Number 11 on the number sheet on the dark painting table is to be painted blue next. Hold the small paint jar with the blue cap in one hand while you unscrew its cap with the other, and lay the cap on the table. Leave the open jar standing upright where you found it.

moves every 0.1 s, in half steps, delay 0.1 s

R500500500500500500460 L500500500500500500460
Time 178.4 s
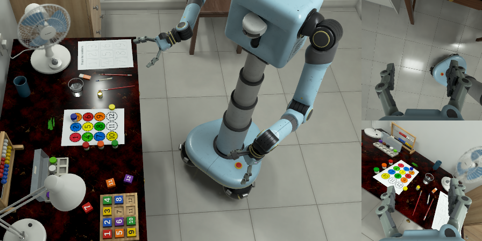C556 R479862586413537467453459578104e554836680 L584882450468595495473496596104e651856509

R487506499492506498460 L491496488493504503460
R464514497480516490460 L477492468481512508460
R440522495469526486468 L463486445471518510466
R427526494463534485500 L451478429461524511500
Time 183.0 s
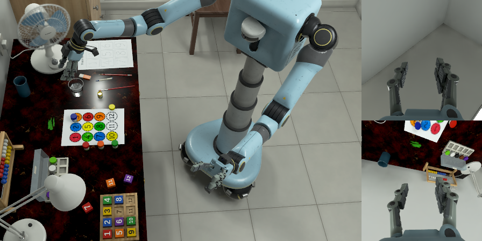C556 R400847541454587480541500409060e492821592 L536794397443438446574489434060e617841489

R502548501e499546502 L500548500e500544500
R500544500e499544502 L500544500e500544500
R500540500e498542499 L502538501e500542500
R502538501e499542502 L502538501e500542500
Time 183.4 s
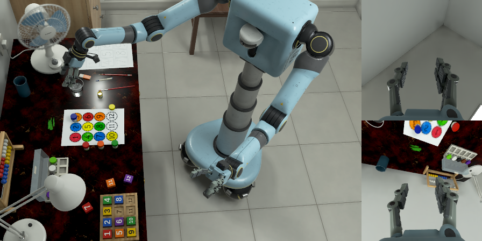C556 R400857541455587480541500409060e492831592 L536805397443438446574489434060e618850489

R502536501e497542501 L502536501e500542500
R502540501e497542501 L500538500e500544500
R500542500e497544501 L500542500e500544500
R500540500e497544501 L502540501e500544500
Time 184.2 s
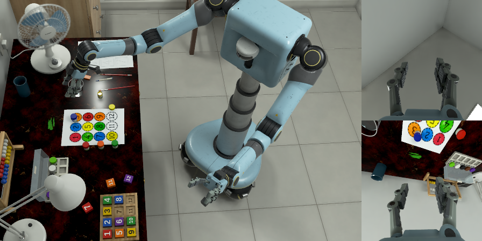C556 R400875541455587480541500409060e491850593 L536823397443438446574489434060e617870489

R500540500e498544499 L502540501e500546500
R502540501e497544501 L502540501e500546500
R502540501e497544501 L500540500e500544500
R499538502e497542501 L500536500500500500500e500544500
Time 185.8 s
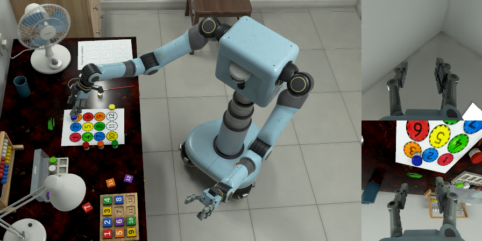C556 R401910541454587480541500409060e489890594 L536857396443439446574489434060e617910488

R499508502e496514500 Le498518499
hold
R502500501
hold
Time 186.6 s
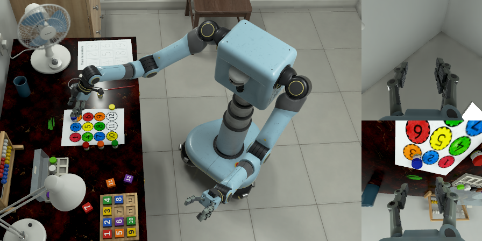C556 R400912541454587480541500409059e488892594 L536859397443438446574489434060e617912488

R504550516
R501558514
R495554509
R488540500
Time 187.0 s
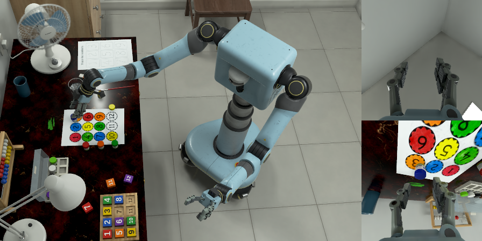C556 R401923544454587480541500409050e490897598 L536859397443438446574489434060e617912488

R487528495
R491520495
R497512498
hold
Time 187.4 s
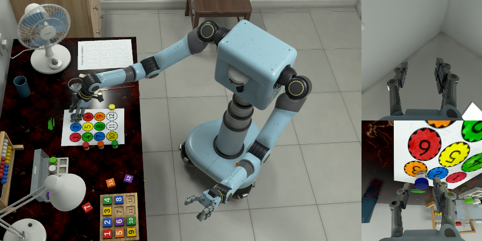C556 R398929543455587480541500409050e491896596 L536859397443438446574489434060e617912488

R499498502
hold
hold
R500498500
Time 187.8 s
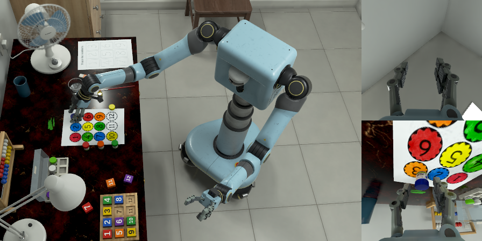C556 R398929543454587480541500409050e490896596 L536859397443438446574489434060e617912488

R500496500500500500463
R500496500
hold
hold
hold
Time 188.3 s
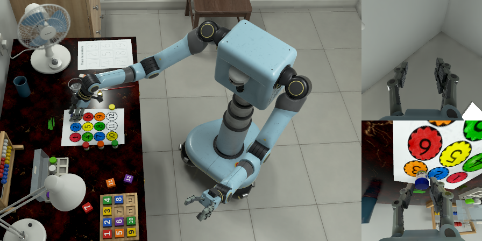C556 R398929543454587480541500409031e490896596 L536859397443438446574489434060e617912488

hold
hold
hold
R502474501 L497490510485494498500
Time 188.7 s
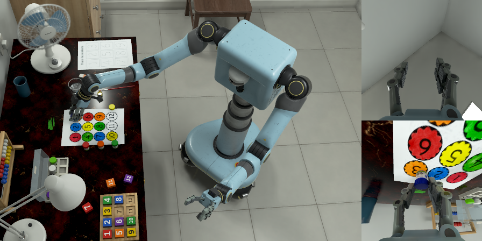C556 R398929543454587480541500409030e490896596 L536859397443438446574489434060e617912488

R504448498500498500500 L490482520471488494500
R514428485498492499500 L489480526465488493500
R528422465497486498500 L489480526464488495500
R543426447495478497500 L491484527465486496500
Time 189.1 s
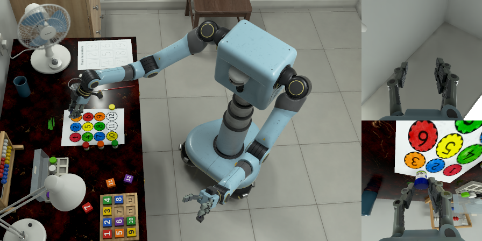C556 R400917541455587477544499410030e489893595 L534856401444430455578473444060e614910487

R555434435494470494500 L490484529465486496500
R561444429491466495500 L490484532465486496500
R566448425491466495500 L492486533466486498500
R570452425491466495500 L494488534465486500500
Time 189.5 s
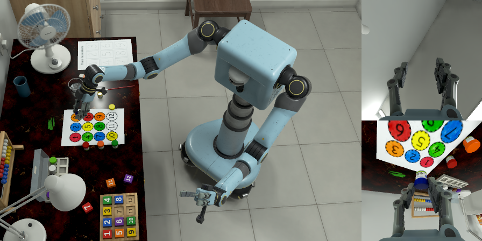C556 R412904527464586464563493422030e489891589 L531852407446422469582458462060e612907486

R574452427490466497500 L493488535465486500500
R574454430489466496500 L492490537467486501500
R577456430489466496500 L494490538466484503500
R577456430489466498500 L495492539466484503500
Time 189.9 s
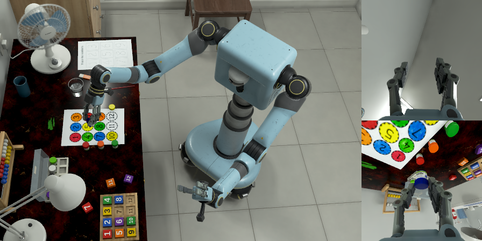C556 R427894512477584451579487441030e492890581 L529850415449416484586451484060e609904485

R579456433489466498500 L498494538466486506500
R580456436489466498500 L499496541466486506500
R580456436488466497500 L499496544465484507500
R582456437487466499500 L500500542467484508500
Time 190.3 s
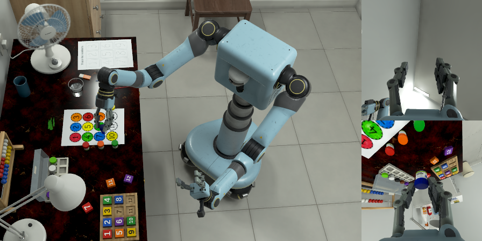C556 R445884497492580441591482464030e495888572 L528849424452412500588452507060e607901484

R583452440487468499500 L502500543468486511500
R582452444488468500500 L504500544467486513500
R583452447487468502500 L506502545468486514500
R585450448486468501500 L506504545470486515500
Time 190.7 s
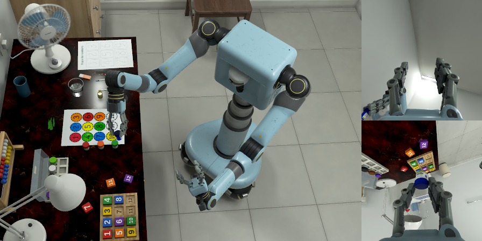C556 R462875485507574434597480488030e500885563 L529850433459411517589464528060e605898483

R585450451486468501500 L508506545469486517500
R584448452485466502500 L511508544468488518500
R586448454485466502500 L513508540473490519500
R585448455485468502500 L508504526484494511500
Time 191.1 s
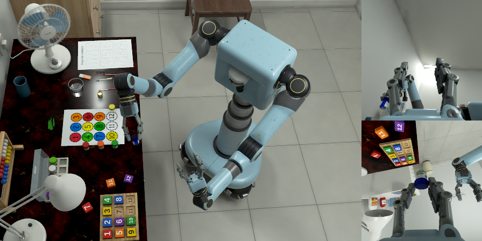C556 R481864474523567430597482515030e506881554 L530852443467412534589484543060e602894482

R586446458484468504500 L504500509493498503500
R584446461484468504500
R584448464484468504500
R583446466483468506500
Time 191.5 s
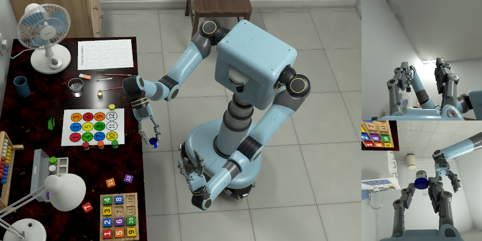C556 R500852464539560430591488540030e513875546 L531852445469413538588488545060e602894482

R583446466483468506500
R582448465484472504500
R576450462486478503500
R561458464491486504500
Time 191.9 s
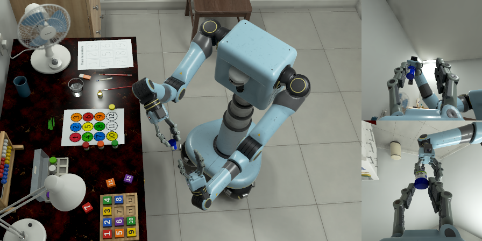C556 R518841456552553433580497560030e520867539 L531852445469413538588488545060e602894482

R543468470495494501500
R521484485
R505494496
hold
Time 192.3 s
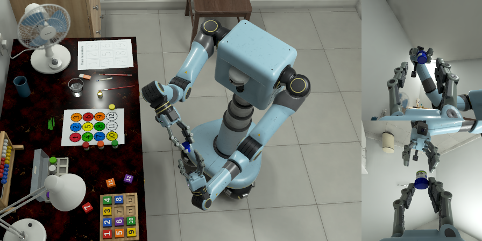C556 R526836451555552434577500564030e523863537 L531852445469413538588488545060e602894482

hold
hold
hold
L501498503
hold
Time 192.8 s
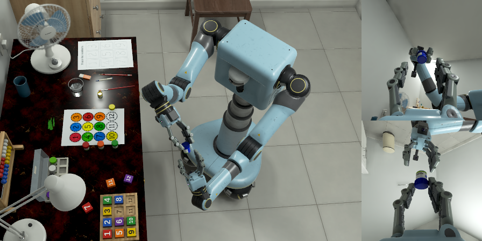C556 R526836451555551434577500564030e523863537 L531852445469413538588488545060e602894482

hold
hold
R502498501 L497484510500500500486
L491470515
L490468517
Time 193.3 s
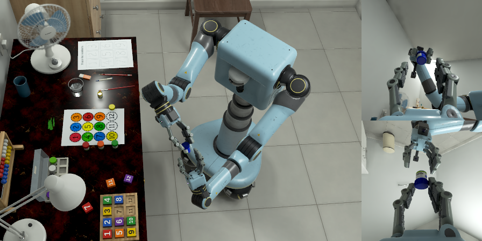C556 R526836451555551434577500564030e523863537 L530849447469413538588488545052e602895484

L492474514
L494478510
L495480509
L499488506
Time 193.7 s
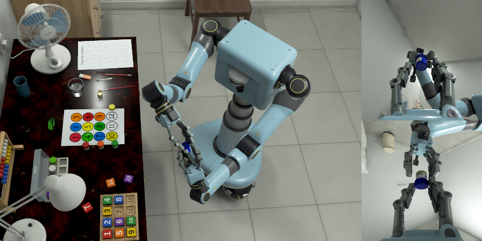C556 R526836451555551434577500564030e523863537 L528844449469413538588488545046e601896485

hold
hold
L499498502
hold
L500498500
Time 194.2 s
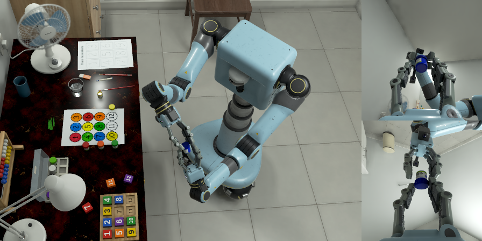C556 R526836451555551434577500564030e523863537 L528843449469413538588488545046e600896485

L501498498500500500460
L501498498500500500460
L500498500500500500460
L500498500500500500464
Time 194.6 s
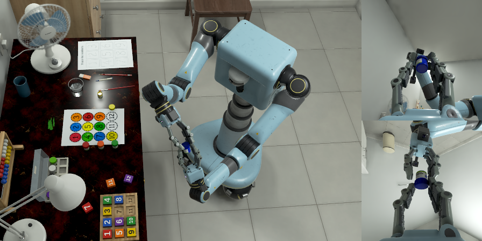C556 R526836451555551434577500564030e523863537 L528843449469413538588488545030e600896485

hold
hold
hold
hold
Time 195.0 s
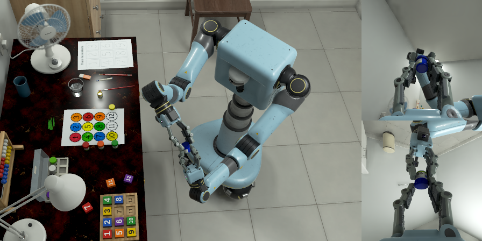C556 R526836451555551434577500564030e523863537 L528843449469413538588488545025e600895485

hold
hold
R502500501500500500521
hold
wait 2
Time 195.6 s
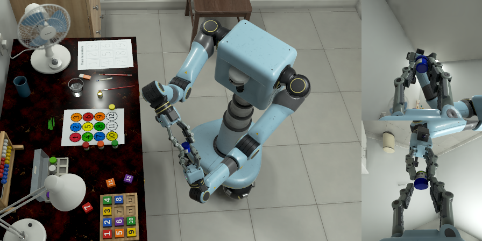C556 R526836451555551434577500564049e523863537 L528843449469413538588488545025e600895485

hold
hold
R499498502516510493500
R499498502547532479500
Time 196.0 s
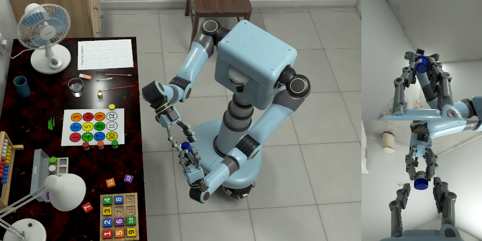C556 R526836451554553435579495561051e523862537 L528843449469413538588488545025e600895485

R501498503566548467500
R502498501568558464500
R499500502567562466500
R499498502563566468500
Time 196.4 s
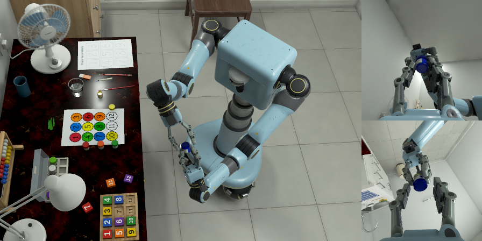C556 R525836451545571446588453512051e525849535 L528843449469413538588488545025e600895485

R501498503560570470500
R502500501558574474500
R501500503555578474500
R499498502549580473500
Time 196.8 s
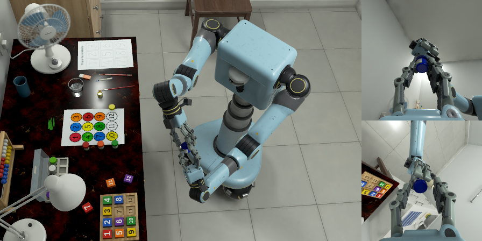C556 R525836451534584459564447444051e529835535 L528843449469413538588488545025e600895485

R500498500541582471500
R502498501534584467500
R502500501530584462500
R500500500530584462500
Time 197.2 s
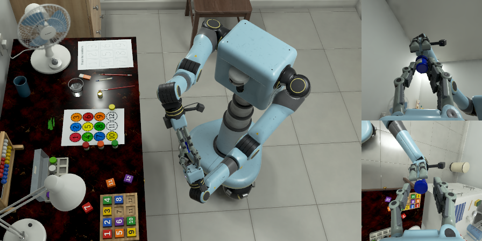C556 R525836451531587463502460408051e531830535 L528843449469413538588488545025e600895485

R500500500530584462500
R502498501529586464500
R502500501524566472500
R502500501511530486500
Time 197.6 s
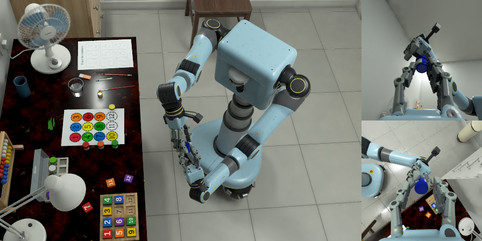C556 R525836451531587462442486420051e531831535 L528843449469413538588488545025e600895485

hold
R499500502500500500500
hold
hold
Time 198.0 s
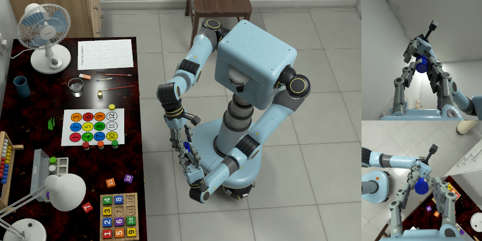C556 R525837451531587462439488421051e531831535 L528843449469413538588488545025e600895485

hold
R502498501
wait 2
R500500504500500500494
R499502506500500500460
R498502503500500500460
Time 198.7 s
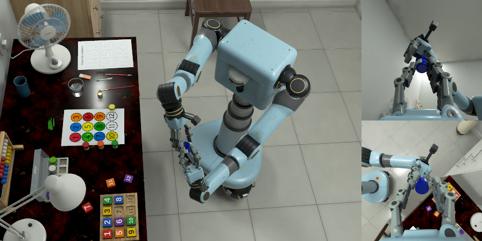C556 R525837452531587462439488421041e530832535 L528843449469413538588488545025e600895485

R500500500500500500460
hold
hold
hold
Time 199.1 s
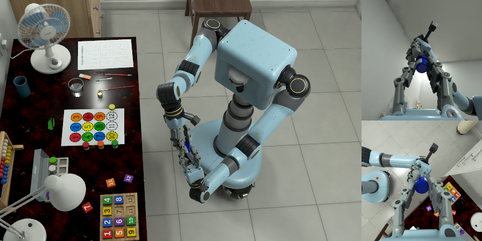C556 R525837452531587463439488421030e530832535 L528843449469413538588488545025e600895485

hold
hold
R502498501495488504500
R502498501491474511500
R502498501484460519500
